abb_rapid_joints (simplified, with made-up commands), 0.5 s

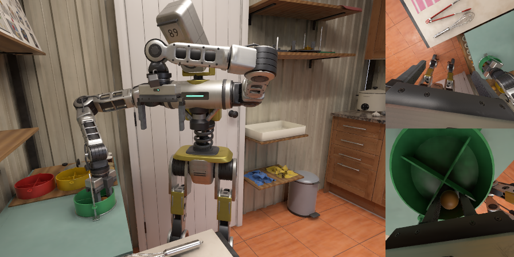R joints 72 71 -108 113 69 -61 146, 337 -323 29, 0 0 -100, -99 13 0, 44. L joints 110 8 -87 85 -70 97 -101, 402 -31 364, 0 0 -100, 0 -100 0, 110. Torso joints 473. Base. Camera 983 212 503, -94 -24 -23, -24 97 -3
T_ROB_R: MoveAbsJ [72.4,70.6,-108.5,112.7,68.9,-60.8,146.3], v10, fine, tool0;
T_ROB_R: g_MoveTo 44.2;
T_ROB_L: MoveAbsJ [110.5,8.2,-87.4,85.3,-70.1,96.9,-101.2], v10, fine, tool0;
T_ROB_L: g_MoveTo 110.0;
Set_torso [472.5];
Set_base [0.0,0.0,0.0];

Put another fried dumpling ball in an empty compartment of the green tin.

T_ROB_R: MoveAbsJ [77.3,75.8,-104.4,119.7,73.1,-68.7,145.1], v150, fine, tool0;
T_ROB_R: g_MoveTo 51.2;
